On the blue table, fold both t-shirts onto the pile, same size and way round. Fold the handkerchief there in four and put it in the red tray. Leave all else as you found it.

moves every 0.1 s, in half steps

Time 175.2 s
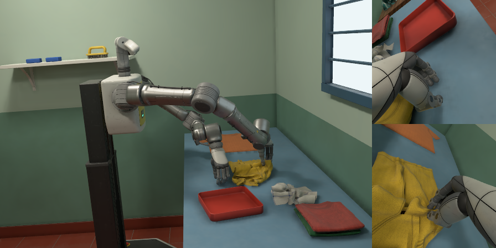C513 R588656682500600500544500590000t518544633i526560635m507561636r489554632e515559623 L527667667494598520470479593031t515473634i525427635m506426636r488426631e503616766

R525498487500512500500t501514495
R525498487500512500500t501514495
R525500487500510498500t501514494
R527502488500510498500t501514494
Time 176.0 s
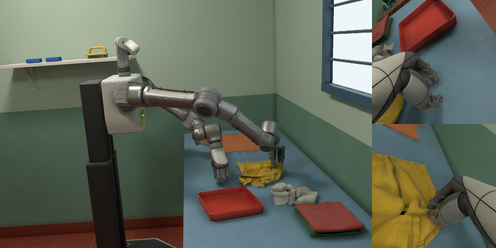C513 R600658676500600500557500582000t518544633i526560635m507561636r489554632e517565628 L527667667494598520470479593031t515473634i525427635m506426636r488426631e503616766

R514506495500506500500t501514495
R510504497500504500500t501514495
Rt501514495
R500498502t501514494
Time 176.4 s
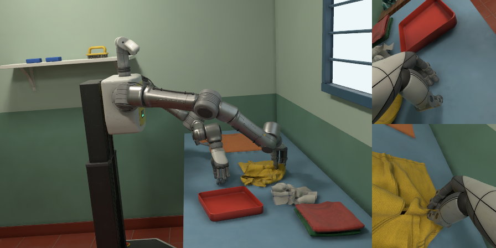C513 R602659676500600501559500581000t518544633i526560635m507561636r489554632e517567630 L527667667494598520470479593031t515473634i525427635m506426636r488426631e503616766

Rt501514494
Rt501514494
Rt501514495
Rt501514495
Rt501511496i498492497m499496498r500502500 Lt500502500i500497500m500497499r500497500
Rt499498499i499502499m500505499r500510500 L498494504498498500500
R496498502t497484501i499514500m500515500r500523501 L498490504
R496500502t496479501i500518500m500516500r500518500 L498488506498496500500m500499500
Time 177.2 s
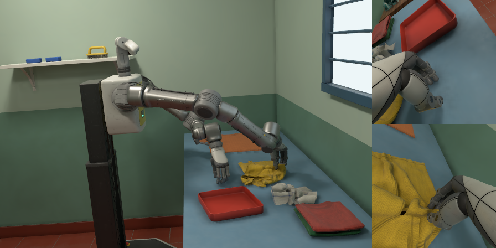C513 R602659676500600501559500581015t516537634i525567635m507569635r489569632e517567630 L527666667493598519469480593035t514475634i525424635m506423635r488423631e503616767

R498502502t497480501i500517500m500514500r500510499 L498484506498496498500
R498502502t498490500i500508500m500506500r500506499 L496482508496496498500
R496502502i500502500 L496480508496494498500
R496504502 L498480508496494500500
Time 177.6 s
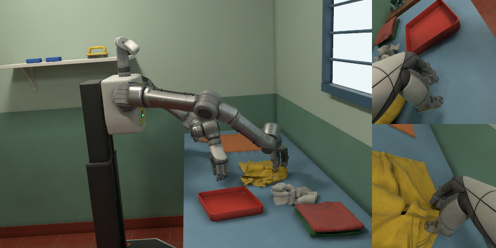C513 R602660676500600501559500581041t514522634i525579635m507579635r489578631e517568630 L527662668494598516465483592035t514475634i525424635m506423635r488423631e503617769

R496504502 L496480506496494500500
R496504502 L496480508496496500500
R496502502498502500500t500501500 L496482508498496498500
R498502502 L498484506498496498500
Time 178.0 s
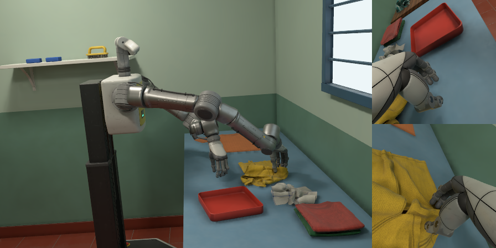C513 R602662676500600500559500581040t514523634i525579635m507579635r489579631e517569630 L526658669494599514462485591035t514475634i525424635m506423635r488423631e503617771

L498486506498496500500
R496500502 L498490506498496500500
L498492504
hold
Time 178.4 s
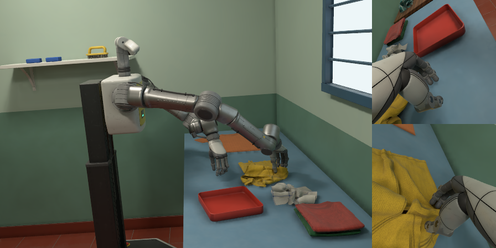C513 R602662676500600500559500580040t514523634i525579635m507579635r489579631e517569630 L526657670494599513460486590035t514475634i525424635m506423635r488423631e503617772

hold
hold
R498492502 L497492510498498500500
R496488502 L497486522498494498500
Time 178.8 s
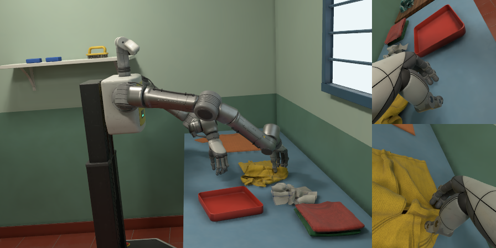C513 R602661676500600500559500580040t514523634i525579635m507579635r489579631e517569630 L526656671494599512459487590035t514475634i525424635m506423635r488423631e503617773

R496480502500502500500 L500478538498490498500
R494474502500504500500 L501472548496488498500
R494470504500504498500 L505466558494486498500
R494470502500504498500 L506462564496484496500
